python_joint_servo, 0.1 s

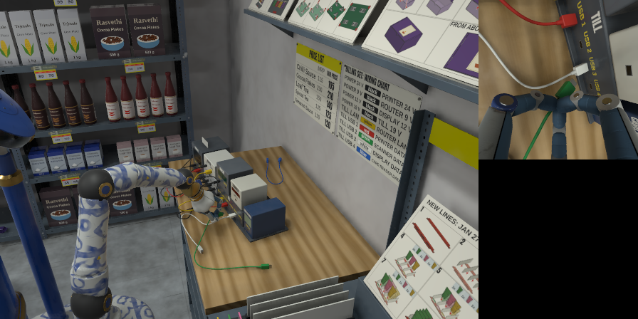R joints -53 14 -28 105 -2 33 75, 546 233 916, 50 12 -86, 62 -74 26, 0, tips 0 -9 133, 6 3 131, -7 6 134. Torso joints 369. Base. Camera 119 -898 1790, 38 80 -46, 90 -43 -2
arm.servo_j([-0.926, 0.247, -0.481, 1.828, -0.031, 0.570, 1.318])
arm.gripper.move(0.000)
arm.move_thumb(0.000, -0.009, 0.133)
arm.move_index(0.006, 0.003, 0.131)
arm.move_middle(-0.007, 0.006, 0.134)
torso.move(0.369)
base.move(0.000, 0.000, 0.000)

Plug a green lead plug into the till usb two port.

arm.servo_j([-1.132, 0.316, -0.608, 1.818, -0.222, 0.493, 1.692])
arm.move_thumb(0.000, 0.000, 0.127)
arm.move_index(-0.004, -0.002, 0.124)
arm.move_middle(0.006, -0.003, 0.123)
